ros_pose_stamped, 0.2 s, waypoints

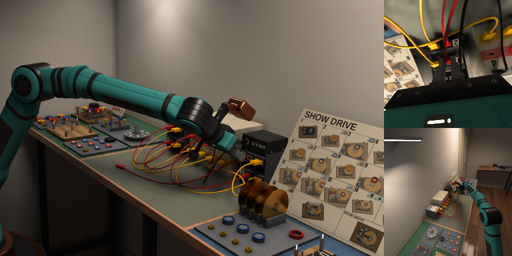R 421 -897 111, 73 -20 -66, 27 96 0, 13. Camera -761 -1620 576, 77 58 -27, 61 -79 3
pose: {position: {x: 0.4212, y: -0.8966, z: 0.1108}, orientation: {x: 0.122, y: 0.902, z: -0.058, w: 0.410}}
gripper: {position: 0.0135}

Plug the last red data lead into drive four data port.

pose: {position: {x: 0.4289, y: -0.8977, z: 0.1085}, orientation: {x: 0.122, y: 0.902, z: -0.057, w: 0.411}}
gripper: {position: 0.0004}
